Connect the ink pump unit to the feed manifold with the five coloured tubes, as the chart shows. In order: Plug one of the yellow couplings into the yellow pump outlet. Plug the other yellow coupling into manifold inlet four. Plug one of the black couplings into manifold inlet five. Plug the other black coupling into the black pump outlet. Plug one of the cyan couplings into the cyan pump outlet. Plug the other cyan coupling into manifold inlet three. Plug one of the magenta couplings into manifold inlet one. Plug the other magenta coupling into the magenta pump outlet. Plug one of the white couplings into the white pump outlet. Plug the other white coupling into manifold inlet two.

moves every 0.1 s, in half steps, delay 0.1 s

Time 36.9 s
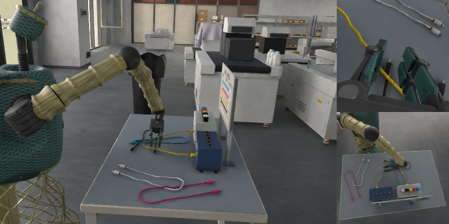C518 R487668633497553415400501504032e454550606

hold
hold
hold
R499502497499498502497
R498504495499496502494
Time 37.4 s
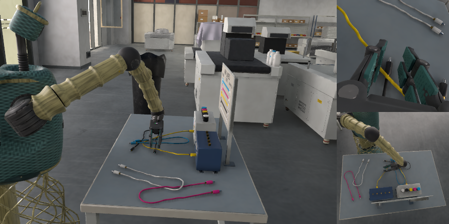C518 R487669632497553415400500503032e454550606

R498508489
R499512485
R499518485
R500520489
R499516497
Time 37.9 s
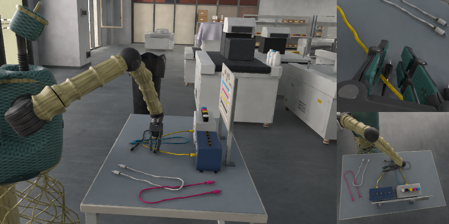C518 R487673629498553415400500502026e455551605

R500512506
R500508513
R499504519
R499500521
R499500521
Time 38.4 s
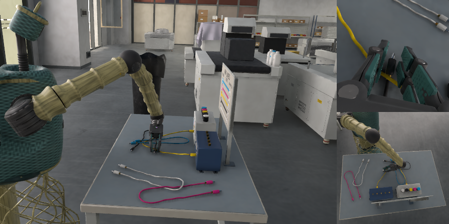C518 R487675632498553415400500502026e456554607

R499500519
R499500515
hold
hold
hold
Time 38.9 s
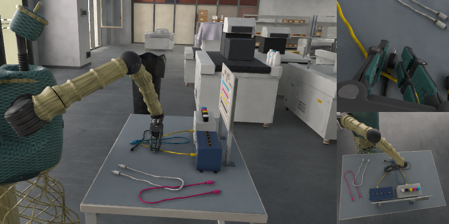C518 R487675635498553415400500502026e455555609

R497498503502500501497
R496496505502502501500
hold
R497500501
R498500499499500502476
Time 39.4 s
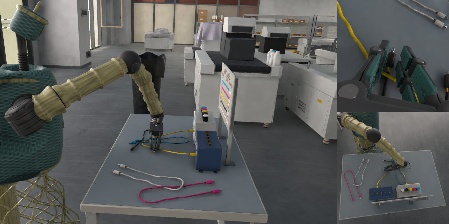C518 R486675635498553415400500503024e455555609

hold
hold
R498504499
hold
hold
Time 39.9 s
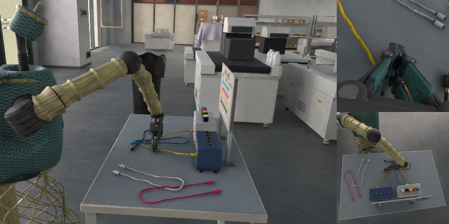C518 R486674636497553415400500503000e455555609

R500500500
hold
hold
hold
R500500500
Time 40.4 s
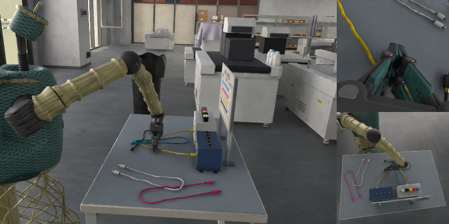C518 R486674636497553415400500503000e455555609

hold
hold
hold
R500500500500500500520
hold
R498502499
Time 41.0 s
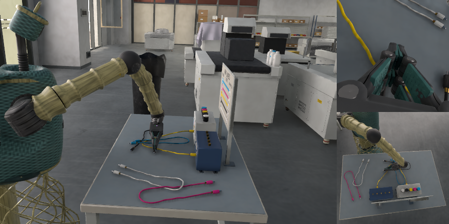C518 R486674636497553415400500503004e455555609

R499504497
hold
hold
R499502497
R499500497
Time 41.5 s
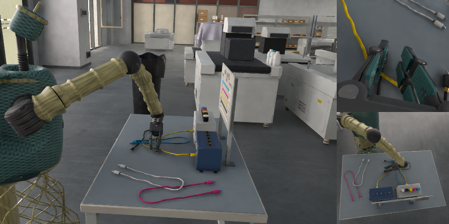C518 R486674636497553415400500503026e455555609

R499494497
R501488496502500501506
R508486490
R514488486500498500500
R516492485500494500500
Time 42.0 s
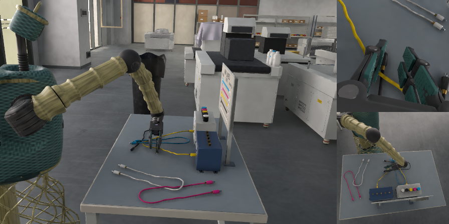C518 R487672635497554416400499503032e455553608

R514496486500492500500
R508498490
hold
hold
R499500502
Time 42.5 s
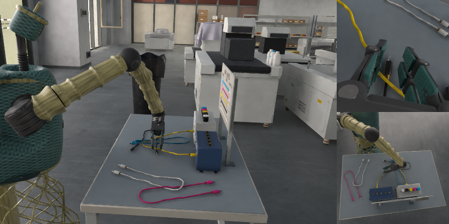C518 R490671632501554416400499499032e455551606

hold
hold
R500502487511492500497
R499504474522486500500
R499506468528490500500
R501514475527498502500
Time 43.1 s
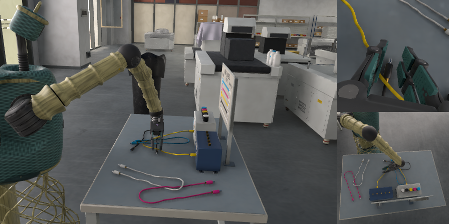C518 R490672628506562422400500492029e455547602

R502518490518500503500
R499518502508500501500
R498510512
R499506521
R498506527
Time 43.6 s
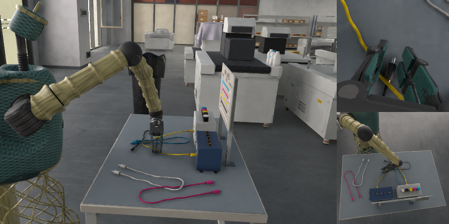C518 R490675627506570429400501492029e458543594

R497506531
R494506532
R493506531
R493506530
R492504527
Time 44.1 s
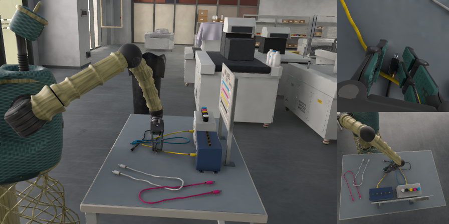C518 R490675633506569428400502493030e457546598

R490502520492498504500
R494500511480498503500
R498498499472498500500
R498496493472498500500
R498496495483500500500
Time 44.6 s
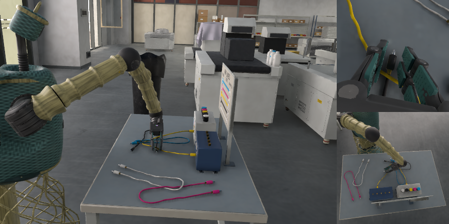C518 R489675636507557418400501492029e454551607

R498498499494500500500
R500500500
hold
hold
hold
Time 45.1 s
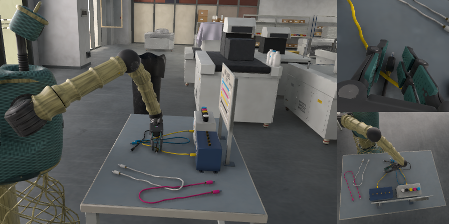C518 R489675635507553415400501492029e453554610

R498500495506504502494
R497502490510508502500
R500504489512506502500
R499506491514502503500
R500504496
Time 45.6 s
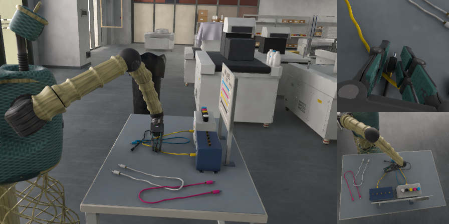C518 R489675633503559419400500496023e455552606

hold
R500504500500500500500
R500504500500500500477
hold
hold
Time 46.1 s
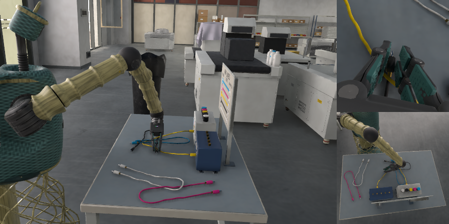C518 R489675633503561421400500496014e456550604

hold
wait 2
R498502493
R499502485
R500502472
R501500462
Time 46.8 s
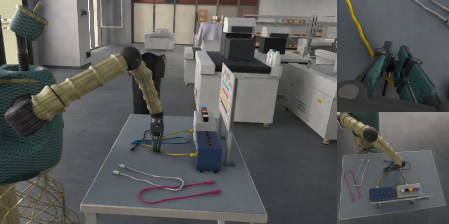C518 R489675631503561421400500496014e456549603

R502500454
R504500450
R501500451e512486468
R502500456
R501502468
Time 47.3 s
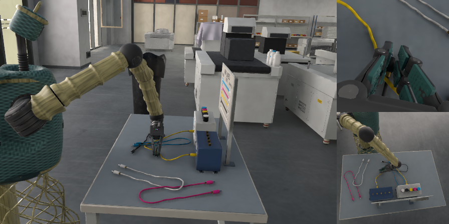C518 R489675619503561421400500496014e458545596

R501502481500500500515
R500502489
hold
hold
R501498503498500499503
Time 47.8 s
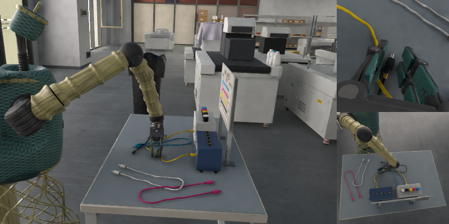C518 R490675615503561421400500496029e459544593

R502494507494500500500
R501490515489500500500
R499486525487500500500
R498482529485500499500
R497488518
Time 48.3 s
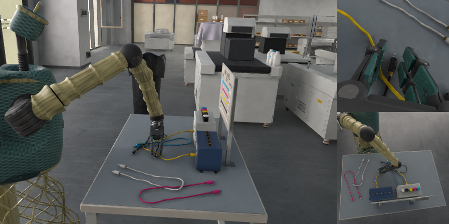C518 R490673619503555417400500496032e457546598

hold
hold
R500500500
hold
hold
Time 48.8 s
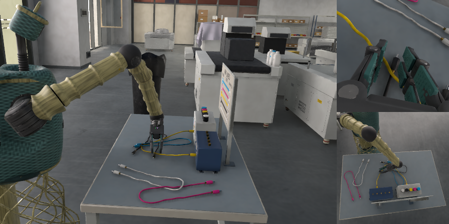C518 R489672621503553415400500496032e456547601

R502500501
hold
R499500502
hold
hold
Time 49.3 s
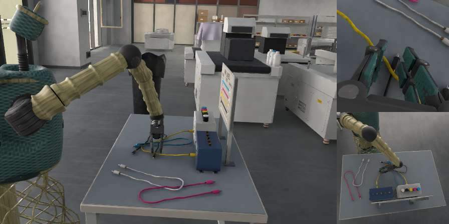C518 R489672621503553415400500496032e456547601

R493494491504514500500
R486490480508526501494
R486494469511520500500
R487504465513508500500
R489512472511502500500
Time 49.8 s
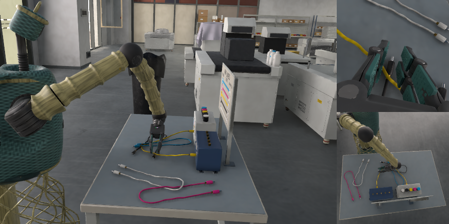C518 R487671616493558419400500509026e458544595

R494516481
R498518493
R500516504
R503516514498498499500
R505512521494498500500
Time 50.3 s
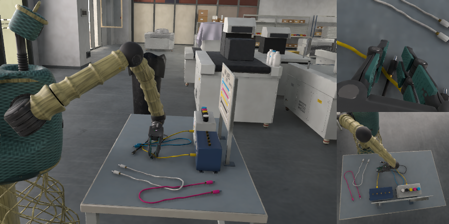C518 R486674613493561421400500509026e460543591

R503506527489500500500
R501506526489500502500
R501506520493500502500
R500506513495500502500
hold
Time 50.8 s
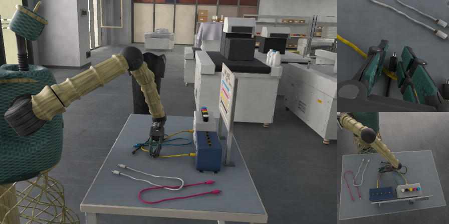C518 R487674618492553416400501509026e458549599

R498506506
hold
hold
hold
R499496504506494502506
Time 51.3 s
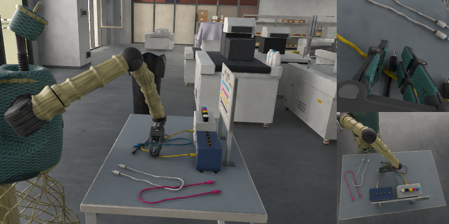C518 R487675619493552415400501509026e458550601

R500488504509486504500
R504478500513472505500
R510474495517458506500
R516476491517446506500e482436457
R519480490516438504500e479438458
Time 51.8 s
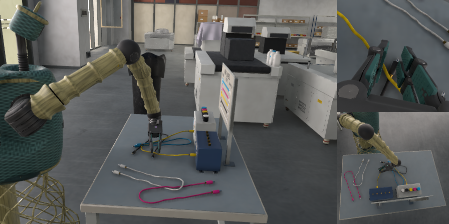C518 R489670618512560421401498484028e455541596

R521486489508438501500
R521488489503442497500
R519494490500450496500
R514498490497460497500
R511504493497474497500
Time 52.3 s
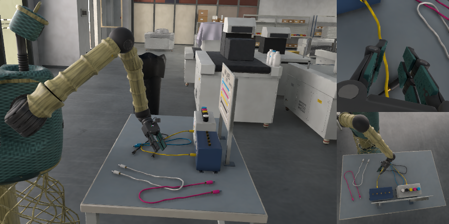C518 R495667615549563440423500436032e449528590

R508506496497488497500
R503504497499496497500
R500502500500498500500
hold
R500500500
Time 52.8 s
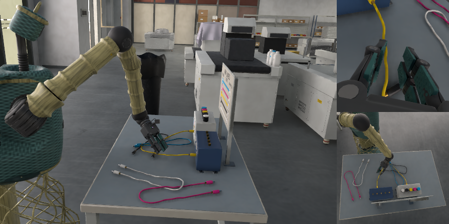C518 R496668614556562444430499429032e447527591

hold
hold
hold
R501500498
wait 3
R506506502501500498494
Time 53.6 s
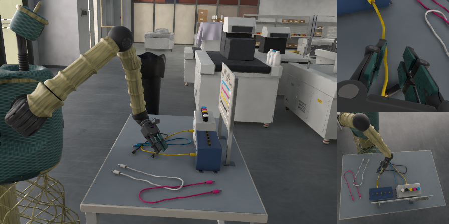C518 R496668614556562444429500429032e447527591

R511514504501500498491
R513522500
R510524495500500500497
R505520491
R505516493500500500486
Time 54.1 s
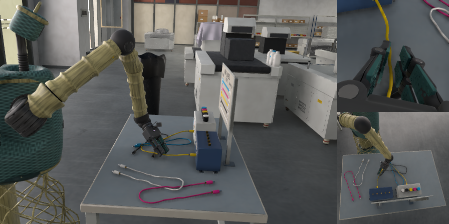C518 R499673614556562444429500429020e449530592

hold
R500502500
R497494501
R499484502
R501476509500502500497
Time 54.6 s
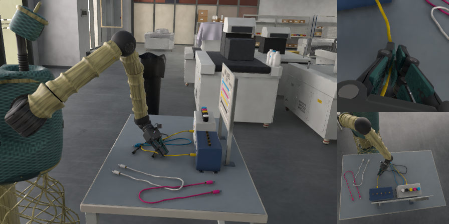C518 R499674613556561444429500429006e450531592

R503474516500506500500
R507480528500510500500
R511486540500512500506
R511494549500516500500
R513502552500516500500
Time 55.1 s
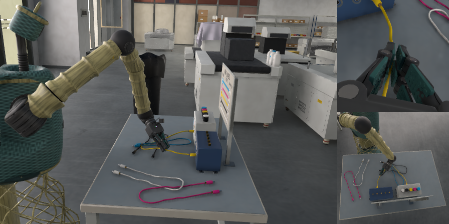C518 R501669620551562440424500435006e449531593

R511512549500516500500
R507520545500514500500
R502524535500508500500
R497522525502504501526
R492514516
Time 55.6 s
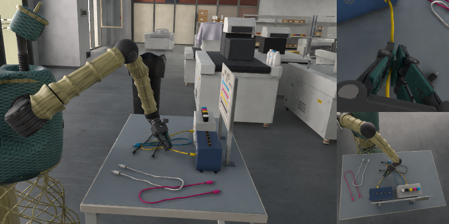C518 R505673630544560434417500445007e452541600

R495504507
R500502500
hold
hold
hold
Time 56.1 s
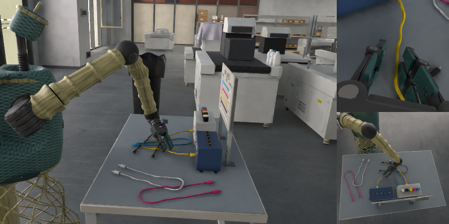C518 R504674632543562434417500445032e453543602

R501488498
R499472497500502500500
R489450494500510500500
R478436490502522501500
R464450482499540502500
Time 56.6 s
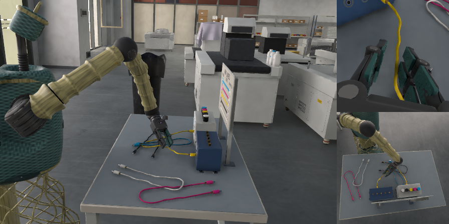C518 R502667631540562432414500449032e451539599

R452476474495554502500
R448504472491558501500
R452520474488554498500
R459530478486544497500
R470532484488534498500
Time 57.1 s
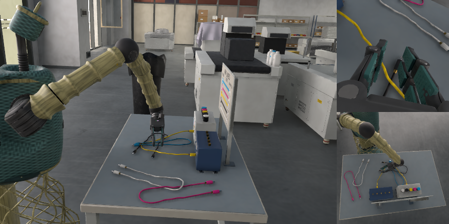C518 R490664624505557418400500493032e453540598

R480528490492520499500
R491520495496508500500
hold
hold
hold
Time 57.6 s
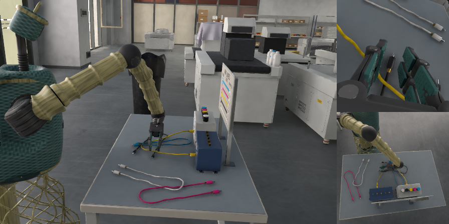C518 R487670622495553415400500506032e456547601

R500502500500502500491
R498506499500506500500
R498508499500508500500
R501508498500508500500
R501508498501506498500
R499508497501506498500
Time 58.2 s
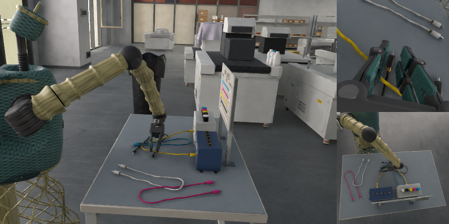C518 R487671622491553416401500511023e457549601

R497508497500506500500
R499508497
R499510497
R497510497
R497508497
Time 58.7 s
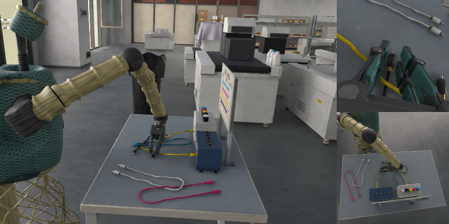C518 R486674621488553416401500514023e458550600

R499508497
R497510497
R497510497
R497508497
R500500500
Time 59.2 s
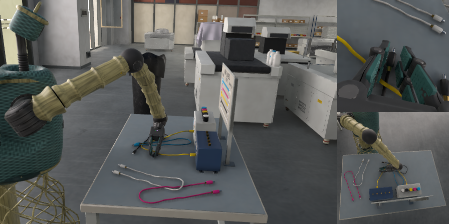C518 R486676621488553416401500514023e459552601

hold
hold
hold
hold
hold
R500500500500500500477
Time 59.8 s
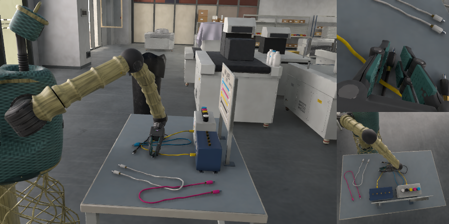C518 R486676621488553416401500514023e459551601

hold
hold
hold
hold
hold
R499490491
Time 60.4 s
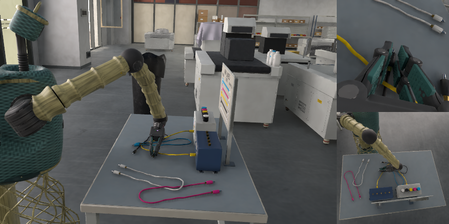C518 R486676621488553416401500514014e459552601

R500476483504496501500
R505460474511486504500
R512450468519476507500
R520446463525464507500
R527446463527456508500
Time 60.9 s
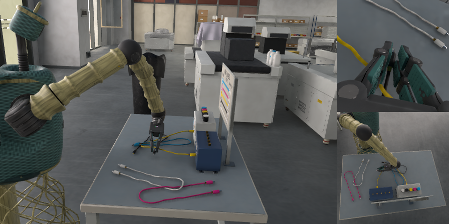C518 R488667614497561421400496500014e457541592

R532450467526450505500
R535458470522446504500
R537464471519442501500e483442408
R541470470516440497500
R544476469511438493500
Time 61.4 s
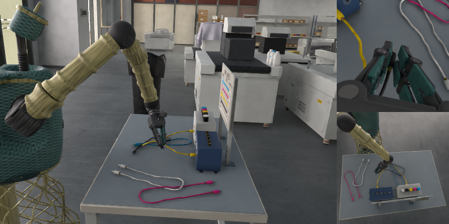C518 R498655606530576443413497451014e452521568

R547482471505438491500
R550492474500438487500
R553500473498438482500
R552510475495440479500
R552518475490444475500
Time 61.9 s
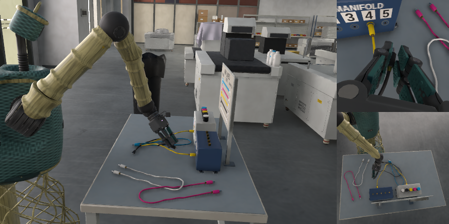C518 R511653598564571472455506411014e448512552

R553530477486450474500
R552538481488458474500
R546542485491470479500
R538538489492482486500
R528528493496492492500
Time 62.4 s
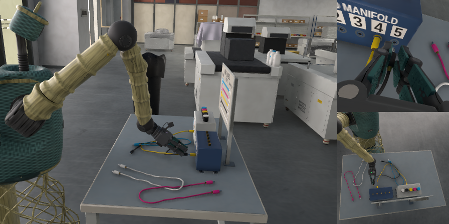C518 R525661593583555494492501400014e456520547

R518518498
R507510498
hold
hold
hold
hold
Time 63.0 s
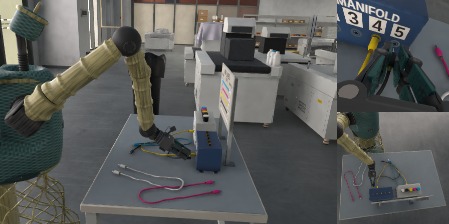C518 R528665592585553495494500400014e460525547

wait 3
R503500499500498500500
R507500498499498502500
R509500499499498502500
R509500499499498502500
R507500498499498502500
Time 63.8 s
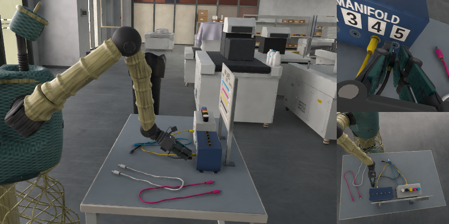C518 R529665592584554496496500400014e460525546

R507500498501498503500
R509500499501498503500
R511500500e499498504
R510498502e499498508
R510498502e501500503
